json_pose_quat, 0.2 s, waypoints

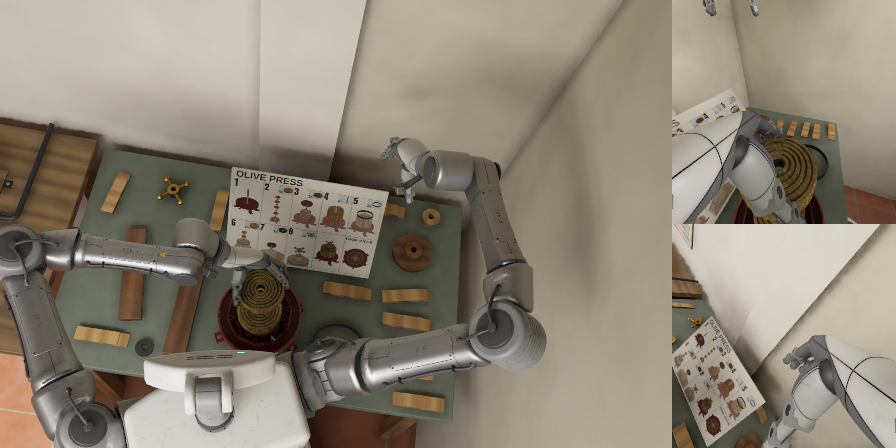R 442 -510 519, 0 0 -100, 100 0 0, 104, tips 9 -10 133, 25 112 135, 7 113 135, -11 113 131. L 337 -169 287, -55 -9 -83, -16 99 0, 104, tips 9 10 132, 25 -112 134, 7 -115 134, -11 -113 131. Base. Camera -152 -20 1769, 37 -23 -90, -31 -94 11
{"right": {"position": [0.442, -0.510, 0.519], "rotation": [0.002, -0.707, -0.707, 0.000], "gripper": 0.104, "thumb": [0.009, -0.010, 0.133], "index": [0.025, 0.112, 0.135], "middle": [0.007, 0.113, 0.135], "ring": [-0.011, 0.113, 0.131]}, "left": {"position": [0.337, -0.169, 0.287], "rotation": [0.293, 0.075, -0.953, 0.025], "gripper": 0.104, "thumb": [0.009, 0.010, 0.132], "index": [0.025, -0.112, 0.134], "middle": [0.007, -0.115, 0.134], "ring": [-0.011, -0.113, 0.131]}, "base": [0.000, 0.000, 0.000]}

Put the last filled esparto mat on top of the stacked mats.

{"right": {"position": [0.442, -0.510, 0.518], "rotation": [0.001, -0.707, -0.707, 0.000]}, "left": {"position": [0.338, -0.168, 0.268], "rotation": [0.293, 0.076, -0.953, 0.025], "gripper": 0.093, "thumb": [0.005, -0.022, 0.135], "index": [0.022, -0.091, 0.138], "middle": [0.007, -0.103, 0.135], "ring": [-0.010, -0.108, 0.132]}}
